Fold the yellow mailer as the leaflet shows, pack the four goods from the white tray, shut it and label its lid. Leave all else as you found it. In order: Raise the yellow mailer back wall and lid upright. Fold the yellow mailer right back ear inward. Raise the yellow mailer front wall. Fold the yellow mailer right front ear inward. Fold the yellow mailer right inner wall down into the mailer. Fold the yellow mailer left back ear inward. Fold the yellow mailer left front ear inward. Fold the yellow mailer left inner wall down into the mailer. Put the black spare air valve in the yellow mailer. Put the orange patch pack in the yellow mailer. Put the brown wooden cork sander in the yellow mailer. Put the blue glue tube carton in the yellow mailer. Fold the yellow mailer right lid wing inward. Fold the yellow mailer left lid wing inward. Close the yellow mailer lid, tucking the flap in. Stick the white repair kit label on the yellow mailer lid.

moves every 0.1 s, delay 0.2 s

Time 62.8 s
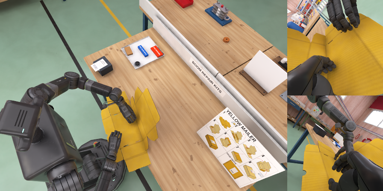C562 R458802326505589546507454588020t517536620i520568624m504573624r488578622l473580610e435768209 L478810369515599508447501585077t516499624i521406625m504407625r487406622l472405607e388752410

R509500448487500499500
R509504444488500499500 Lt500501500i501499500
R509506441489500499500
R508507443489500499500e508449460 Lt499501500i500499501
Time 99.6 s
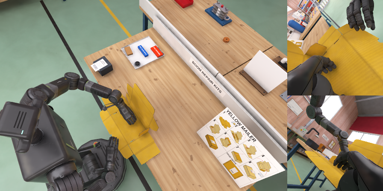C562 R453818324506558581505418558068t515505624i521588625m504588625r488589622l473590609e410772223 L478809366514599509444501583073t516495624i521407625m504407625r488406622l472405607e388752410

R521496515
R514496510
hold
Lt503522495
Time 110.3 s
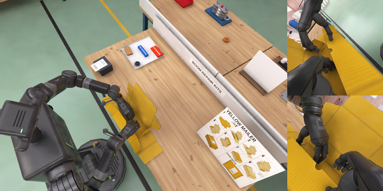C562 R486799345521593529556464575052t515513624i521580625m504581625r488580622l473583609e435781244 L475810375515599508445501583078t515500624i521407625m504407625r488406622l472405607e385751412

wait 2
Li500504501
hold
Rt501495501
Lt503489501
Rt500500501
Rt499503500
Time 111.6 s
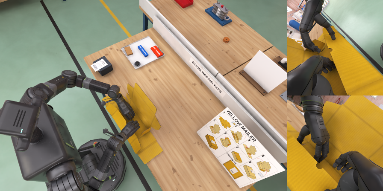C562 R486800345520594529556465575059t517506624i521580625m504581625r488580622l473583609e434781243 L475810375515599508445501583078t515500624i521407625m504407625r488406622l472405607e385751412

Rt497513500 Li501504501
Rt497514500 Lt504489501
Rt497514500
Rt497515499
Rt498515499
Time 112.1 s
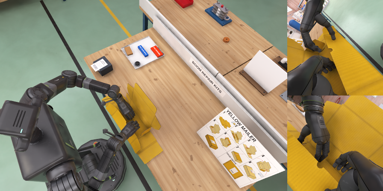C562 R486800345520594528556465575056t515509624i521580625m504581625r488580622l473583609e434781243 L475810375515599508444501583078t515500625i521407626m504407625r488406622l472405607e385751412

hold
Rt498516499
Lt503490500i501503500
R504507502t498515499
Rt499515499 Lt502490500
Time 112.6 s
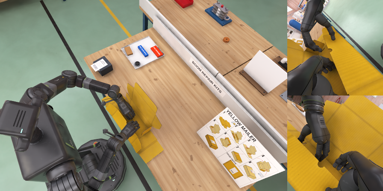C562 R486801345520594528556465575053t514512624i521580625m504581625r488580622l473583609e434781243 L475810375515599508444501583078t516500625i520407626m504407625r488406622l472405607e385751412

hold
Li502503501
Rt499515498
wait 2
Rt501514498 Lt501489501i503503500
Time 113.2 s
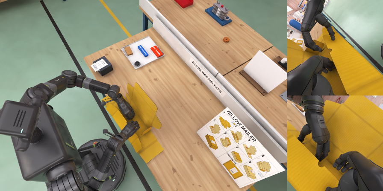C562 R486801345520594528556465575051t514514624i521580625m504581625r488580622l473583609e434781243 L475810375515599508444501583078t516500624i520407626m504407625r488406622l472405607e385751412

Rt501513498 Lt501489501
Lt501489502
Rt501513499 Li504504501
hold
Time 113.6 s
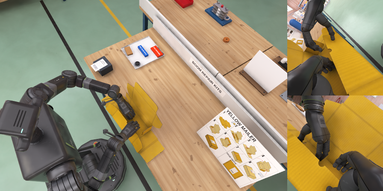C562 R486801345520594528556465575051t514514624i521580625m504581625r488580622l473583609e434781243 L476810375515599509444501583078t515500624i520407625m504407625r488406622l472405607e385751412

Rt501512499
Li504503501
Rt502512499
hold
Lt500489501
hold
Rt502511499
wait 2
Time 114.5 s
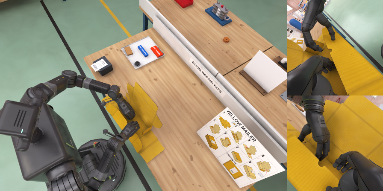C562 R486801345521594529556465575051t515514624i521580625m504581625r488580622l473583609e434781243 L476810375515599509443501582078t515500625i521407625m504407625r488406622l472405607e385751412

hold
Li504502500
Lt499490500
hold
Rt502510499 Li504502501
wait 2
Rt503510500
Lt499490501
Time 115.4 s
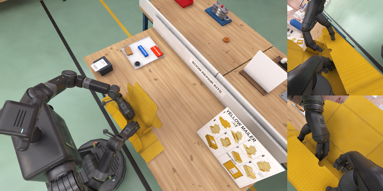C562 R486801345521594529556465575052t515514625i521580625m504581625r488580622l473583609e434781243 L476810375515599508443502582078t515500624i522407625m504407625r488406622l472405607e384751412

hold
hold
hold
Rt503510499 Li503503500
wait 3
Li503502501
hold
hold
Lt499489502
Li502502501
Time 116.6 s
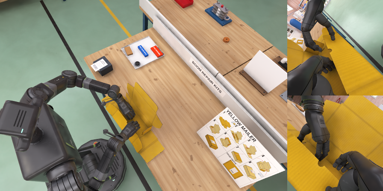C562 R486801345521594528556465575052t515514625i521580625m504581625r488580622l473583609e434781243 L476810375515599508443502582078t515500624i521407625m504407625r488406622l472405607e384751412

hold
Lt499489501
Rt503509499
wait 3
R502505503
R504498503500496500500e514498492
R505491502500492500500e527496487
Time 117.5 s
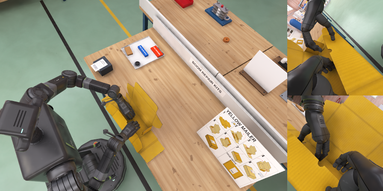C562 R486801345521594529556465575052t515513624i521580625m504581625r488580622l473583609e434781243 L475810375515599508443501582078t515500625i521407626m504407625r488406622l472405607e385751412

R499487499500488500500e530493481 Lt500490500
R489488494499486500500t499506499e525492477
R479490489499484501500t498503500 Lt499491500i503501500
R476494487499483501500t498500500
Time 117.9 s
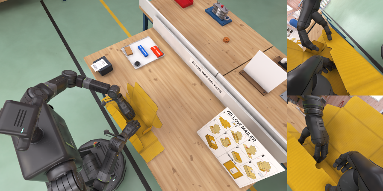C562 R486797344518594530547465581046t518519624i521580625m504581625r488580622l473583609e445779238 L475810375514599508444501583078t515500625i521407626m504407625r488406622l472405607e384750412

R475498487499483501500t498498500
R477501489500484500500t498497500 Lt500491501
R477501489501484500500t499495501
R479502490502485500500t499495501
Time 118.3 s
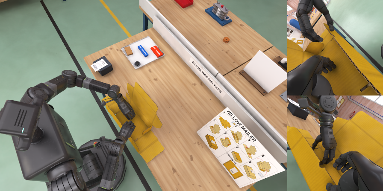C562 R476794339511594532529466589046t516520624i521580625m504581625r488580622l473583609e452774227 L476810375515599508444501583078t515500624i521407625m504407625r488406622l472405607e384750412

R487501494t500496500
R496501498501496501500
R500501501500499501500
R502501501t500499500 Lt500490501i502501500
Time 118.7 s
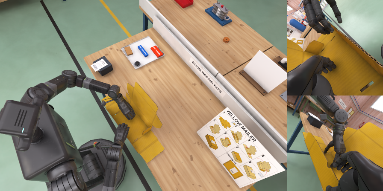C562 R469794336506593535514464592051t515514624i521580625m504581625r488580622l473583609e456770220 L476810375515599508444502583078t515500624i521407625m504407625r488406622l472405607e384750412

hold
R503499499498504502500t500494500i500506500m500505500r500506500l500505500
R506496496494512505500t500489500i500511500m500511500r500511500l500508500
R507493493492518507500t500485500i500515500m500515500r500515500l500511498
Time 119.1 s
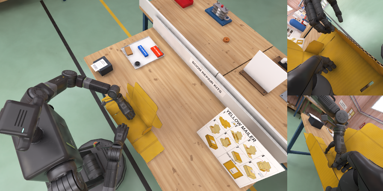C562 R469794335505593535514464592052t515513624i521580625m504581626r488580622l473583609e456770220 L476810375514599508444501583078t515500624i521407625m504407625r488406622l472405607e384750412

R508492492490521508500 Li502501501
R509493491490521508500l500506498
R510493492490521508500
R509494492490521508500l500502499
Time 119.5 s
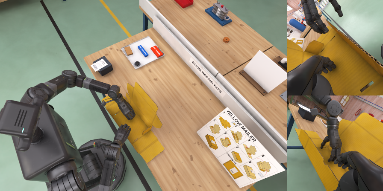C562 R471792332503597524539477589082t515499624i521595625m504596626r488596622l472595607e447776227 L475810375515599508444501583078t515500624i521407625m504407625r488406622l472405607e384750412

R509495492490520507500
R508500492491518506500 Lt501489501
R506507494493513505500 L496518500
R503516496496509504500 L496516500498502500500
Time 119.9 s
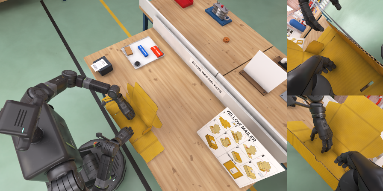C562 R474790328498599510564493576084t515497624i521596625m504596626r488596622l473596607e443779238 L475810375515599508444501583078t515500624i521407625m504407625r488406622l472405607e384750412

R501524497 L496514500497502500500
R499528498 L496512500496502499500
R497528498499500500500 L497510500
R495523496 L498508500496501498500i501502500
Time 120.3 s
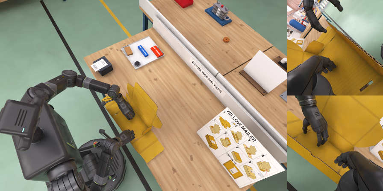C562 R475797325495600506572500569084t515497624i521596625m504596626r488596622l473595607e439780237 L475810375514599508444502583077t514499624i522406626m504407625r488406622l472405607e384750412

R492514495 L498507500495501498500
R490506495500501500500 L498506500495501498500t503490502i499500500
R489502497500503500500 L499506499i498499500
R490501499500505500500 Lt504492501
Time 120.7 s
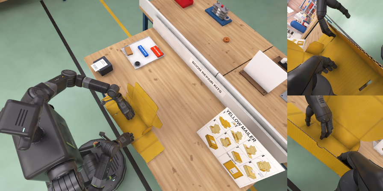C562 R472804324495600505573500569084t515497624i521596625m504596626r488596622l473595607e434779232 L475809376516599505445504583075t514497624i523408626m504407625r488406622l472405607e382750413

R490500500500505500500 L500507498497501499500i499499500
R490500500500504500500 Lt504493500
R491500500500504500500 Lt504494500
R494500500
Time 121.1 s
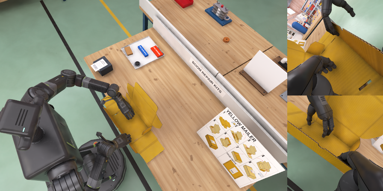C562 R468805323496600506577500564084t515497624i521597625m504597625r488596622l473595607e428779233 L475809376516599504445505584075t514497625i521407626m504407625r488406622l472405607e382750413

R497501501500502501500 L499507499t504496501
R501498502m500499500
R507494504 L499507499
R511482503503500502500 L499509499t505497500
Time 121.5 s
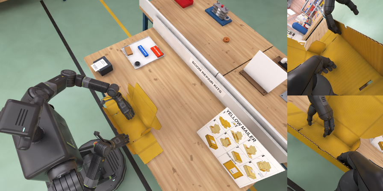C562 R465805323496600506579500561085t515497624i521597625m504597625r488596622l473595607e426779233 L475809376517599504445506584074t514496625i521407626m504407625r488406622l472405607e382750413

R514467499507500505500 L500512499500500501500t505498500
R516462487510500507500 L500515498501500502500
R519468473512500509500 L499518498501500502500t504499500
R522482458513501510500 L498519499500500501500
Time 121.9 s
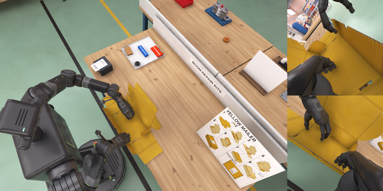C562 R469795323491599512579500561084t515497624i521596625m504596625r488596622l473595607e430779234 L475809375516599506445504584075t515497625i521407626m504407625r488406622l472405607e384750412

R524493448513501510500 L497519500499500501500
R523500443513502510500 L497519501
R521504444513502508500 L497519501499500501500
R512513451511502503500 Lt505495501
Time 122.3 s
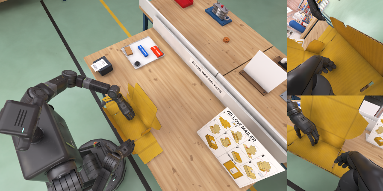C562 R477789307479593529580500560084t515497624i521596625m504596625r488596622l473595607e432769210 L475810375515599508445502583077t514499624i521407626m504407625r488406622l472405607e384751412

R499526461508501495500
R487535478504502487500
R483537495501503482500 Lt505494501
R484535510498504479500 Li500498499
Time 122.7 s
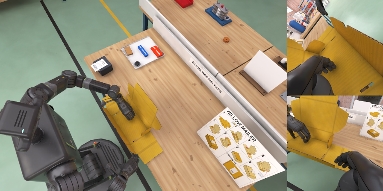C562 R480795288479588542581492559084t515497624i521596625m504596625r488596622l473595607e419753194 L475810375515599508445502583078t514500624i521408626m504407625r488406622l472405607e384751412

R486532519497505478500 Lt505493501
R490524519497504482500 Lt505493502
R494512512498502490500 L497519502t505492502i501499500
hold
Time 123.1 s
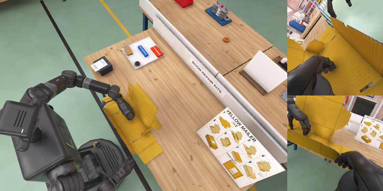C562 R474809291507591541578470554084t515497624i521596625m504596625r488596622l473595607e398757206 L475810375515599508445501583078t514500624i521407625m504407625r488406622l472405607e385751412

R502500501
Lt505493501i500499501
Li500499501
hold
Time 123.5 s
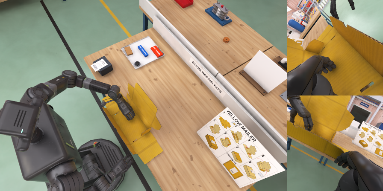C562 R473811293513591540577466554084t515497624i521596625m504596625r488596622l473595607e396757208 L475810375515599509445501583077t515499625i521407625m504407625r488406622l472405607e385751412

R501500502
hold
Lt505494501
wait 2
R507487492503494507500t500507500i500494500m500495500r500495500l500495502e528489470 L497516501
R512474484506487512500t500512500i500488500m500489500r500490500l500489502e561475442 L497512501
